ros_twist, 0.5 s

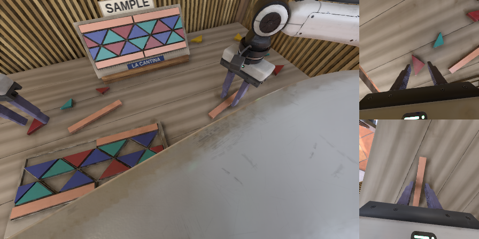R 314 -356 880, 0 0 -100, 99 16 0, 39. L 576 251 880, 0 0 -100, -42 -91 0, 58. Base. Camera 128 -35 1270, 44 -27 -86, -52 -86 0

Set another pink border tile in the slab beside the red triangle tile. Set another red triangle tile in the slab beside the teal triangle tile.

right_twist: {linear: {x: -0.001, y: 0.001, z: -0.020}, angular: {x: 0.00, y: 0.00, z: 0.00}}
right_gripper: {position: 0.000}
left_twist: {linear: {x: -0.001, y: -0.001, z: -0.020}, angular: {x: 0.00, y: 0.00, z: 0.00}}
left_gripper: {position: 0.018}
cmd_vel: {linear: {x: 0.000, y: 0.000}, angular: {z: 0.000}}
